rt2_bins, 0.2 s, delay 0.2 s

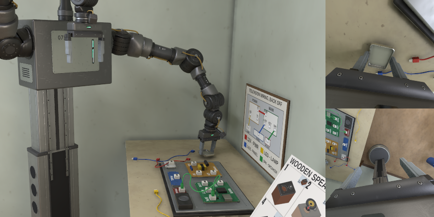R 373 -101 544, 0 0 -100, 0 -100 0, 110. L 311 651 32, -17 4 -98, -26 -96 1, 60. Base. Camera 1452 -747 640, -71 67 -21, 68 73 2

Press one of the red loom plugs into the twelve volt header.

0 128 128 128 128 128 128 0 127 134 125 129 128 102 123 128 128 128
